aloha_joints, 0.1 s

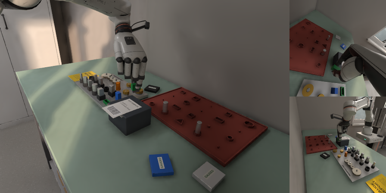R joints -28 49 55 -72 129 89, 662 200 111, 1 0 -100, -29 -96 0, 2, tips 21 49 176, 23 81 177, 9 65 89, -14 61 80, -31 59 72. Torso joints 479. Base. Camera 278 -319 394, 57 68 -46, 78 -63 3
[-0.494, 0.854, 0.954, -1.258, 2.246, 1.557, 0.02, 0.021, 0.049, 0.176, 0.023, 0.081, 0.177, 0.009, 0.065, 0.089, -0.014, 0.061, 0.080, -0.031, 0.059, 0.072, 0.479, 0.000, 0.000, 0.000]

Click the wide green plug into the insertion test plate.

[-0.492, 0.903, 0.876, -1.292, 2.407, 1.574, 0.00, 0.024, 0.072, 0.168, 0.027, 0.060, 0.169, 0.009, 0.065, 0.088, -0.015, 0.060, 0.080, -0.030, 0.059, 0.072, 0.479, 0.000, 0.000, 0.000]
